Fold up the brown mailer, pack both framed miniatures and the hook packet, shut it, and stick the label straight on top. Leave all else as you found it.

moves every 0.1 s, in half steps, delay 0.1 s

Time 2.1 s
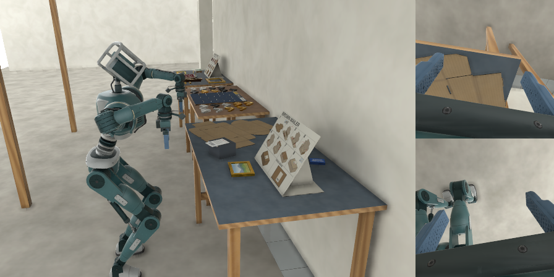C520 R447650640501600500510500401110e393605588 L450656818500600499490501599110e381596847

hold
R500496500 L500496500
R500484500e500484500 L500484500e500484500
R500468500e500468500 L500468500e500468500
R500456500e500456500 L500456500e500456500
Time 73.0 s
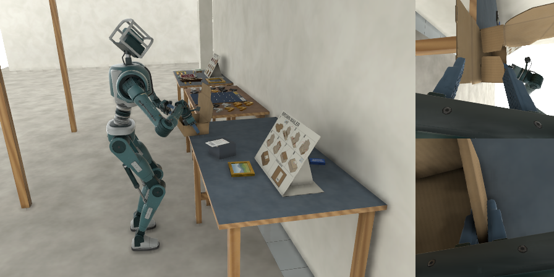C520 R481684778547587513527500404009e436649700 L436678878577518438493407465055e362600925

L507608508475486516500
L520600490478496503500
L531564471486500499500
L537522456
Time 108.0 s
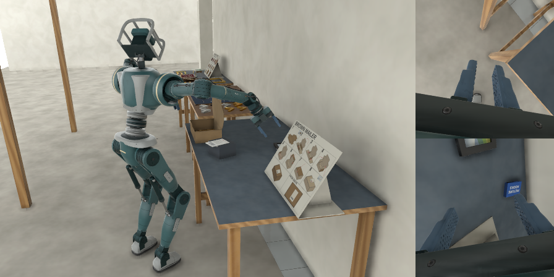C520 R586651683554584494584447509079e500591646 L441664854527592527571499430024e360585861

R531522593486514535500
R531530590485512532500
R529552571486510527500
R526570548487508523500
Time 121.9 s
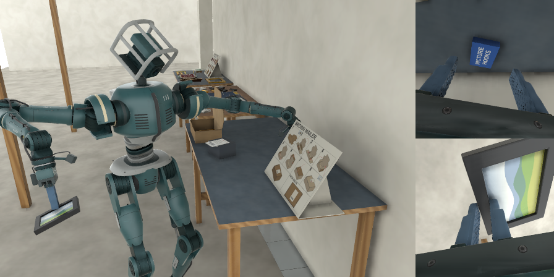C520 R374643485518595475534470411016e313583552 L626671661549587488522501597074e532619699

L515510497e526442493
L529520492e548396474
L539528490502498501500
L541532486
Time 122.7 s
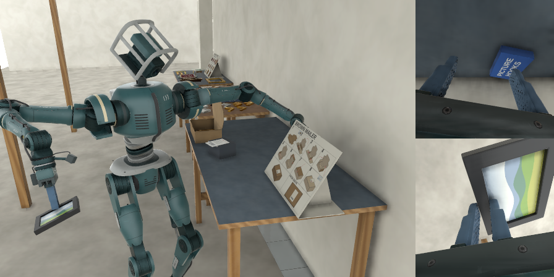C520 R375643485518595475534470411016e313583552 L638682657549587490521500598074e548598678

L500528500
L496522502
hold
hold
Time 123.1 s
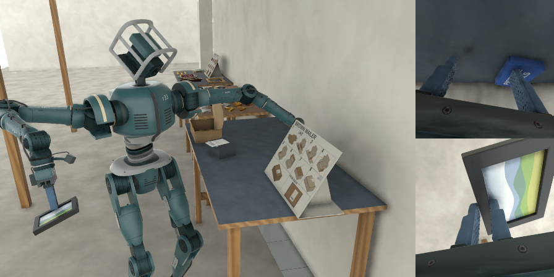C520 R374644484518595475534470411016e313583552 L639684657551586491521498598074e549600676

L498504499498500503500
L501484498498500499500
L503466505497500495500e482498536
L504456518496500492500e478504544
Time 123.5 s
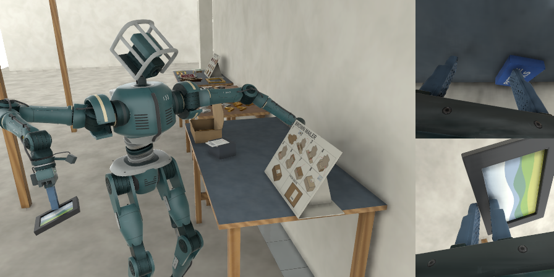C520 R375643485518595475534470411016e313583552 L640683657551586492520497598074e548599678

L510466533494500488500
L518484542494500482500
L520492546493500479500
L518492545493500479500
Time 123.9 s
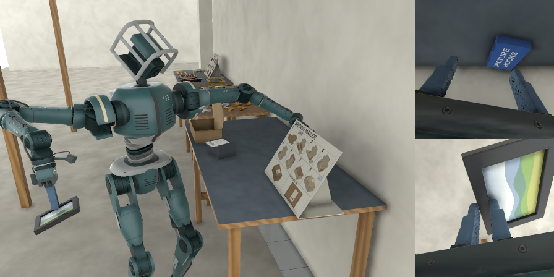C520 R375643485518595475534470411016e313583552 L642677664560579489520499598074e543601687

L511494529495500486500
L506498512
hold
L500500500
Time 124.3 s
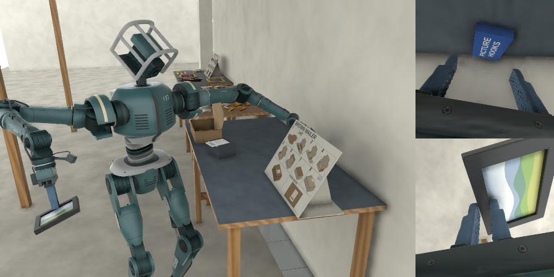C520 R375643485518595475534470411016e313583552 L645676669566574487520500598074e542601689

hold
hold
L508524499
L518546499
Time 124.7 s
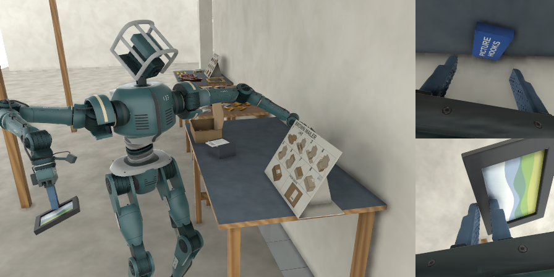C520 R375643485518595475534470411016e313583552 L644676669566574487520500598074e542601689

L518552499500498500500
L507544501
L499528502e503524490
L499512502e501514498
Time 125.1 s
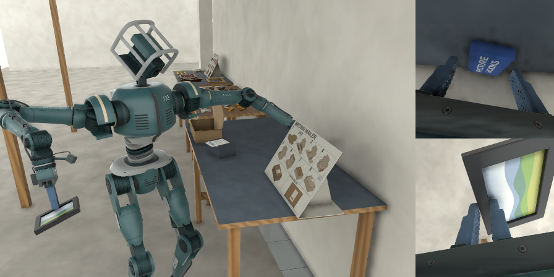C520 R375643485518595475534470411016e313583552 L647686669566574487519500598074e547606679

Le499504502
hold
hold
L500500500502500501494
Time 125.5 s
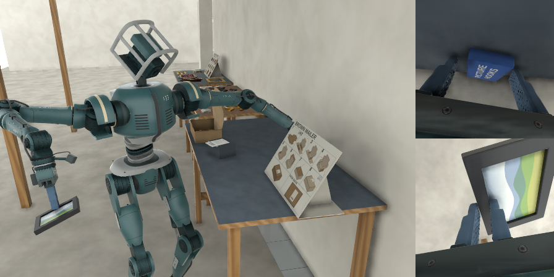C520 R375643485518595475534470411016e313583552 L647686669566574487519500598074e547607679

hold
L500500500500500500494
L502500501500500500494
hold
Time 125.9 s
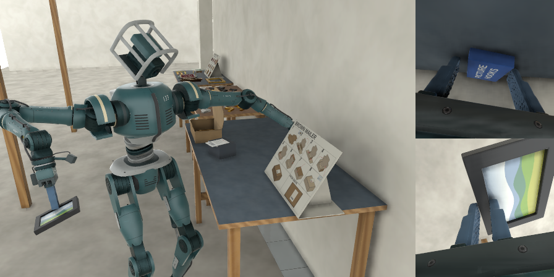C520 R375643484518595475534470411016e313583552 L647686669566574487519500598068e547607679

L500500500500500500494
hold
L500500500500500500494
hold
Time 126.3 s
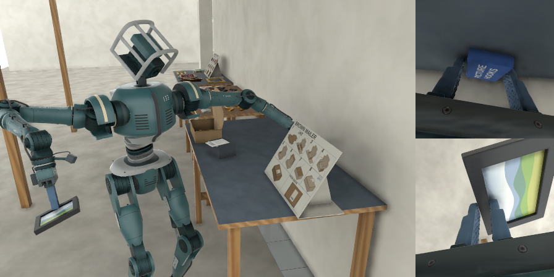C520 R375643485518595475534470411016e313583552 L647686669566574487519500598056e547607679

L500500500500500500494
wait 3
L500500500500500500494
hold
hold
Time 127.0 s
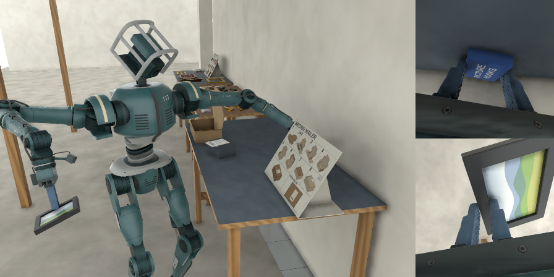C520 R375643485518595475534470411016e313583552 L647686669566574487519500598049e547607679

L501480498
L498460499500502503500
L486440499507506513500
L473428502517510526500
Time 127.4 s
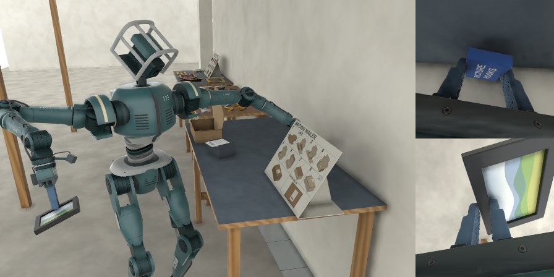C520 R375643485518595475534470411016e313583552 L647681669564576487520499598049e546604681

L452428506523512536500
L423436508524514541500
L397450511522514540500
L383464513519514538500
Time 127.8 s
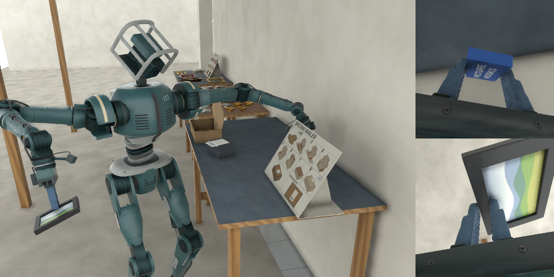C520 R375643484518595475534470411016e313583552 L634667670542591495531491595049e542600690

L377476508517516536500
L376482500516520535500e464500543
L377486488513522533500
L379486476508526532500
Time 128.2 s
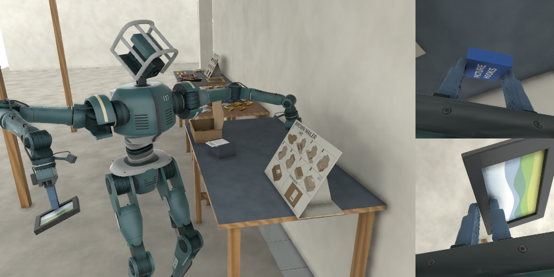C520 R375643484518595475534470411016e313583552 L606661671516599504547489587049e530601704

L379484464505530529500
L386482451502534527500
L393484439500538526500e487506510
L400484427496542522500
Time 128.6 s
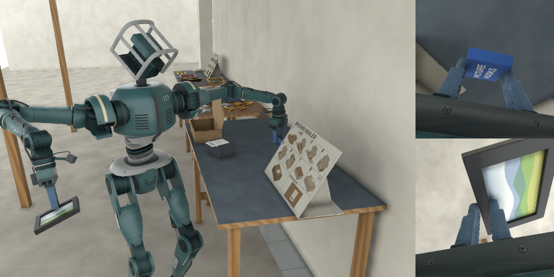C520 R374643485518595475534470411016e313583552 L582658662500600505568497573049e525602708

L406484419494544518500
L412482414492544514500
L420484407489546511500
L427484402487546510500
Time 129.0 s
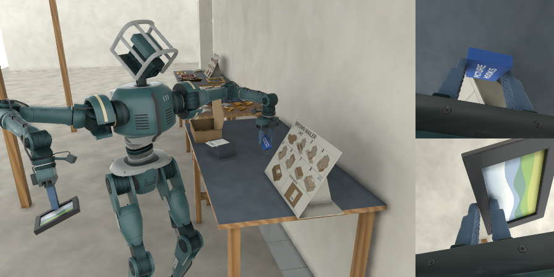C520 R375643485518595475534470411016e313583552 L566654647493600502585505552049e526602708

L429484399487546507500
L430484397485548506500
L435482398485548503500
L436482400486548502500
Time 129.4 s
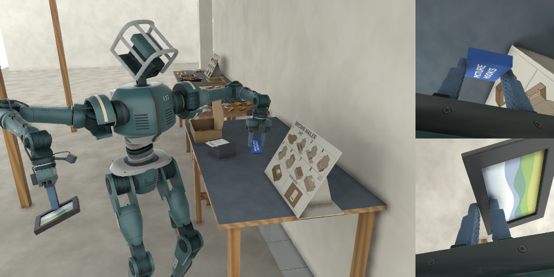C520 R375643485518595475534470411016e313583552 L551651626488599496597512519049e533600701

L436482400488550499500
L436480400488550496500
L438478401489550494500e546480412
L441476403492552494500e544472402
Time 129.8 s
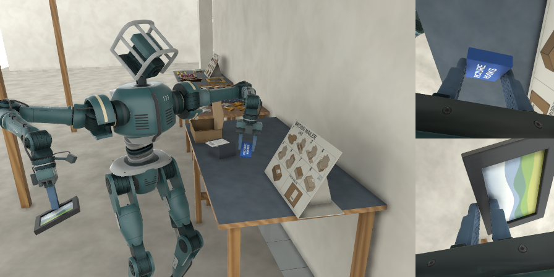C520 R375643484518595475534470411016e313583552 L538647605489599492598510482049e544597686

L444474403496556492500
L447472403500560487500
L452474412504562485500
L462480432507564485500
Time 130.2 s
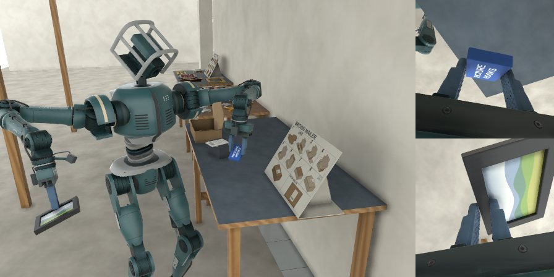C520 R375643485518595475534470411016e313583552 L526641585493600495582503443049e552591662

L476486456507554488500
L490492480503530492500
hold
hold
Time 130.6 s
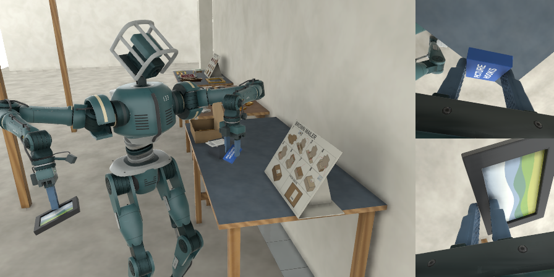C520 R375643484518595475534470411016e313583552 L522638577500600500561500421049e553587645

L499500502
B498500502
B491499506
B482498514
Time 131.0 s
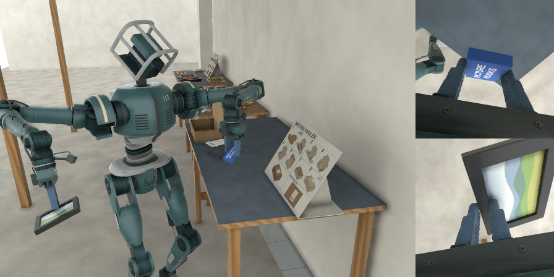C520 R375643485518595475535470411016e313583552 L521639577500600500562500421049e553587645

B471497522
B461496530
B453495536
B446494541
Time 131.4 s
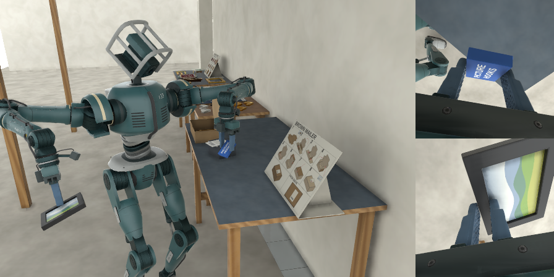C520 R376643493520595477542470414016e309583555 L514639598500600500568500427049e539587669

B440493546
B435492550
B433492552
B432491553
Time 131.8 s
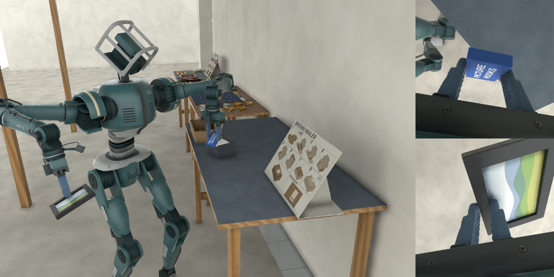C520 R377643507523595480554470421016e301583559 L498638631500600500578500437049e513587705

B431491554
B432491552
B436492549
B441493545
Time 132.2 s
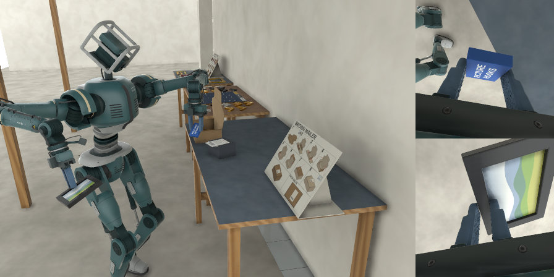C520 R375643521526595483564470429016e295583561 L479638660500600500586500449049e488587731

B448494541
B456495535
B464496528
B473498520
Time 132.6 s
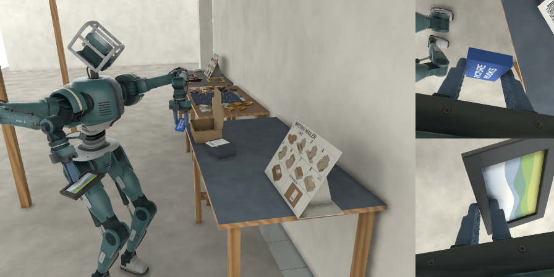C520 R373643533528595486572470438016e287583562 L458638684501600500591499460049e454587758

B482499514
hold
B500502503
B503505505
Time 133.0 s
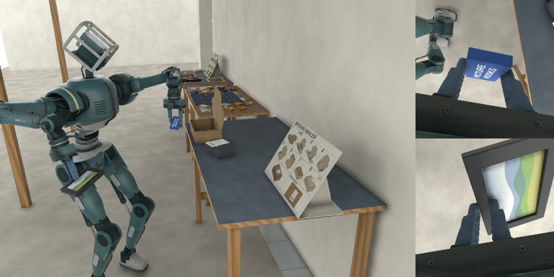C520 R372643535528595487574470440016e285583563 L454638688501600500593499462049e447587763

B503510510
B503514515
B504518519
B506522522
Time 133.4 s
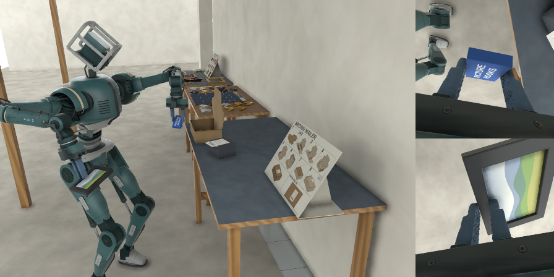C520 R382643541529595489576470443016e294583565 L457638697500600500594500466049e448587771

B507525525
B507528529
B508531532
L500500500 B509534535
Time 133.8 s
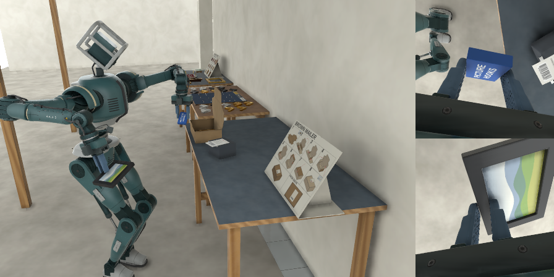C520 R401643554529595491581470449016e312583571 L463638716500600500597500474049e448587789

B509535537
B509537538
B510538540
B510539541
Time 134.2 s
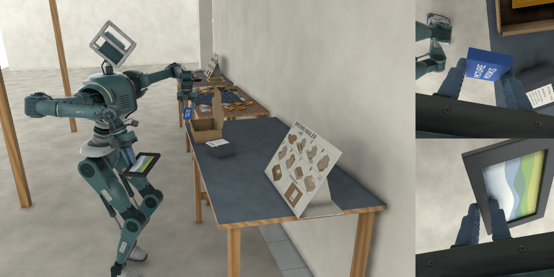C520 R422643571530595494585470457016e328583578 L468638738500600500599500483049e446587807

B510539541
B510540541
B510539540
B510538539
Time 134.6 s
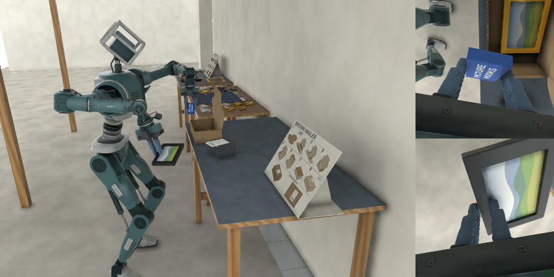C520 R446643595531595498590470468016e352583590 L471639767500600500600500495049e440587832

B510537538
B509535536
B508533534
B508530531
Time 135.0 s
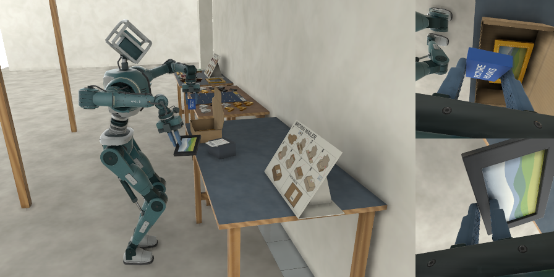C520 R464643619531595501593470478016e372583604 L470639793500600500600500507049e433587854

B507527528
B507523524
B506520521
B505516517
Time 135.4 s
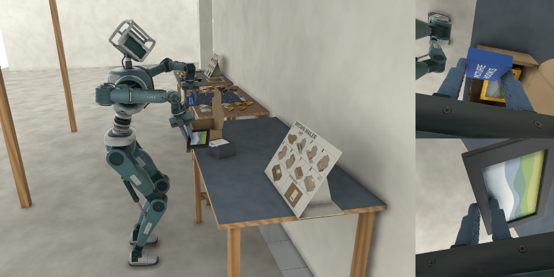C520 R476643638531595503594470486016e386583616 L468639811500600500599500514049e425587871

B503512513
B502508509
B501505505
hold
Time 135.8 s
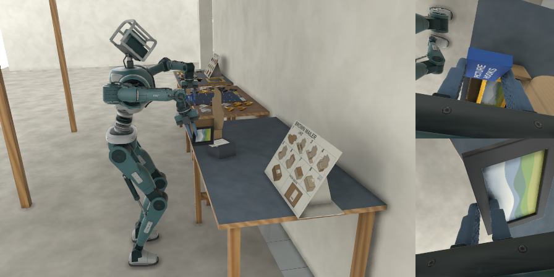C520 R481643646530595504595470489016e392583623 L467639819500600500598500518049e421587878

hold
hold
hold
hold
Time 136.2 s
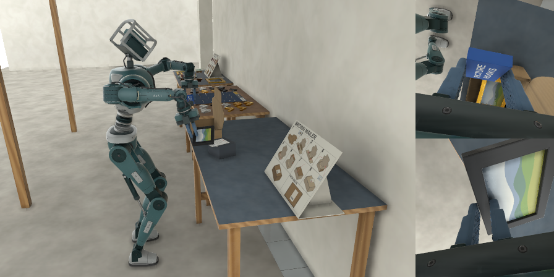C520 R481643647530595505595470489016e392583623 L467639819500600500598500518049e421587879

R497500543489498504500
R495500585480498510500
R496500606477498510500
R496502609482498506500
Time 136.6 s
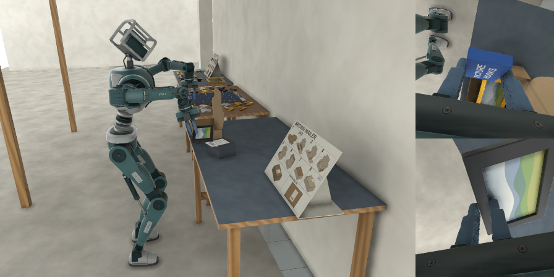C520 R480643658526597496596474492016e399586622 L467639820500600500598500518049e421587879

R493504609487496507500
R492504608487494507500
R492504608485494509500e636590560
R489508608486490512500e630558574
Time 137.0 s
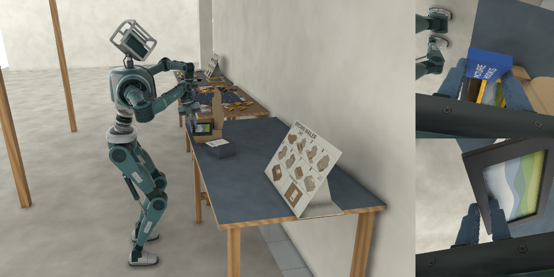C520 R479645684519597485598480498016e431610630 L467639820500600500598500518049e421587879

R483516609485484516500e623524583
R480522606484480520500e614494591
R486522606487482520500e601478594
R495518608492484517500e587468593
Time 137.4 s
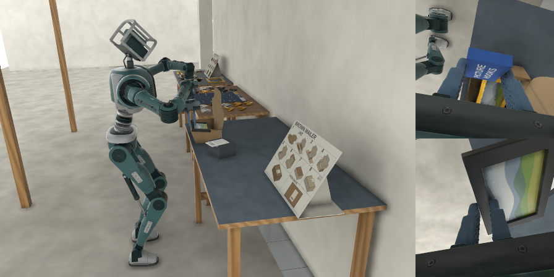C520 R476648704510597476599493511016e451612644 L467639820500600500598500518049e421587879

R502512611497490510500e576456600
R508508610498494506500e565448602
R512506611500496503500e553448605
R512504611502496501500e540442605 Le501498498
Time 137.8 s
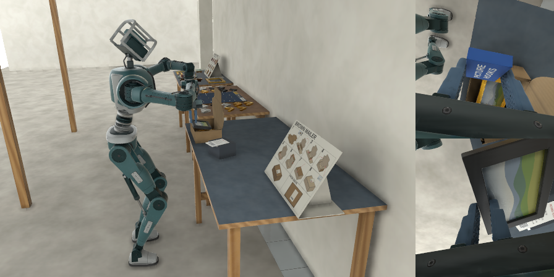C520 R477651730504596473598501518016e470601670 L467638820500600500598500518049e421587879

R514504612e530436607
R517504612503500500500e520454607
R518506613e512482608
R518514610504500498500e506506603
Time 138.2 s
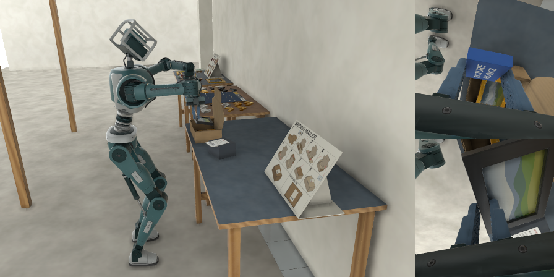C520 R481652754503596474598501518016e475592694 L467639820500600500598500518049e421587879

R515532601e499520596
R512544585506500499500
R508536552504500498500
hold
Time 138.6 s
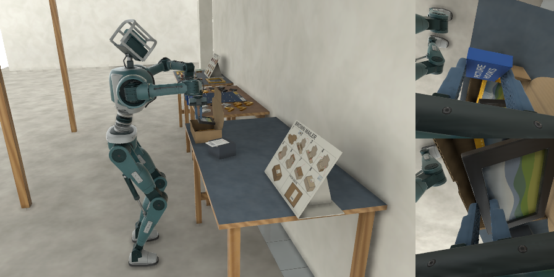C520 R483659771504597475598501518016e475595709 L467639820500600500598500518049e421587879

hold
R498500499
R499506502
R499534502
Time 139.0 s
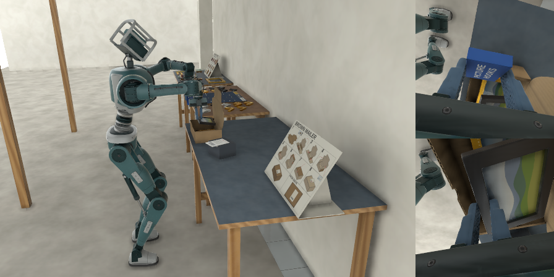C520 R484660772505597476598499518016e475597711 L467639820500600500598500518049e421587879

R500564500
R500580500
R500578500
R500564500
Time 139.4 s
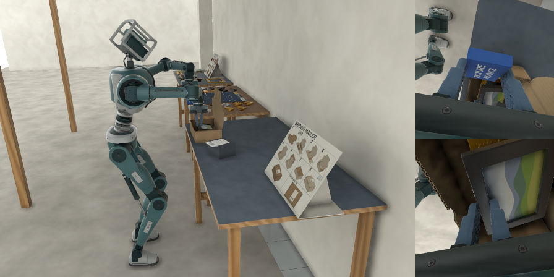C520 R484675772505597476598500518016e474606712 L467639820500600500598500518049e421587879

R500544500502498501500e498516503
R500522500e499506502
hold
hold
